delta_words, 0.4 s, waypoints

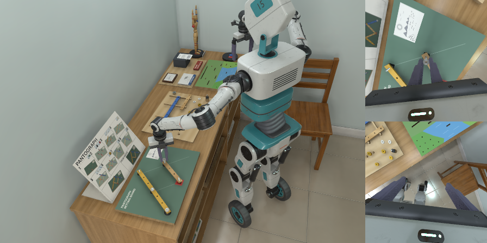R 311 1012 1778, 0 100 0, 85 0 53, 128. L -202 1262 1137, 0 100 0, 98 0 22, 19. Base. Camera 1344, -5 66 75, 100 8 0

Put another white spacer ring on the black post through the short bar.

R right 0 L left 1 down 7 away 4 close 8 B500500500
